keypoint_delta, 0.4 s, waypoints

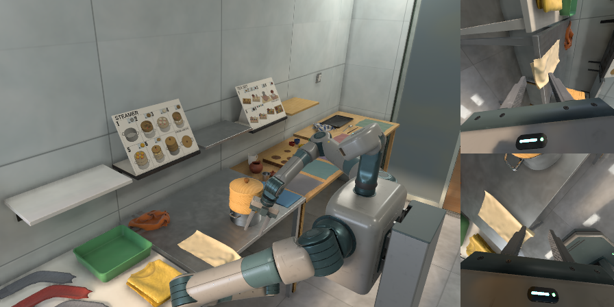R 122 1009 1403, -32 94 7, 93 33 -15, 60. L 43 1079 1199, -44 48 76, -39 -86 31, 60. Base. Camera 1126, 1 40 92, 100 -1 0

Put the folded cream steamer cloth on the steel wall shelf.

R529604438433405541384469520 L478532520500500501500500500 B500500500
